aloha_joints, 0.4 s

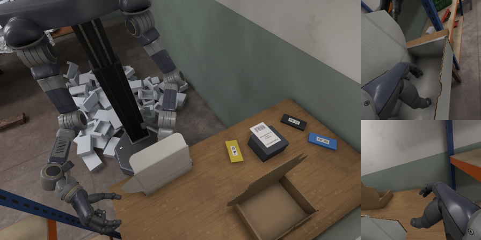R joints 9 32 4 68 55 -52 -1, 676 -150 1005, 30 79 -54, 95 -23 20, 70, tips 15 5 125, 24 89 125, 6 89 125, -10 41 66, -22 39 60. L joints 23 32 -53 76 36 -60 -21, 541 44 857, 3 2 -100, -69 73 -1, 67, tips 15 -5 124, 24 -86 125, 6 -87 125, -10 -40 66, -22 -39 59. Torso joints 651. Base. Camera 913 18 1643, -57 22 -79, 45 89 -8
[0.398, 0.565, -0.927, 1.330, 0.633, -1.051, -0.366, 0.69, 0.015, -0.005, 0.124, 0.024, -0.086, 0.125, 0.006, -0.087, 0.125, -0.010, -0.040, 0.066, -0.022, -0.039, 0.059, 0.152, 0.564, 0.073, 1.189, 0.952, -0.900, -0.011, 0.73, 0.015, 0.005, 0.125, 0.024, 0.089, 0.125, 0.006, 0.089, 0.125, -0.010, 0.041, 0.066, -0.022, 0.039, 0.060, 0.651, 0.000, 0.000, 0.000]

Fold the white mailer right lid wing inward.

[0.397, 0.551, -0.933, 1.299, 0.632, -1.025, -0.385, 0.67, 0.015, -0.010, 0.125, 0.024, -0.092, 0.126, 0.006, -0.087, 0.125, -0.010, -0.040, 0.066, -0.021, -0.039, 0.059, 0.130, 0.583, 0.068, 1.152, 0.946, -0.868, -0.007, 0.56, 0.015, 0.014, 0.125, 0.024, 0.079, 0.125, 0.006, 0.079, 0.125, -0.010, 0.041, 0.066, -0.021, 0.039, 0.059, 0.650, 0.000, 0.000, 0.000]
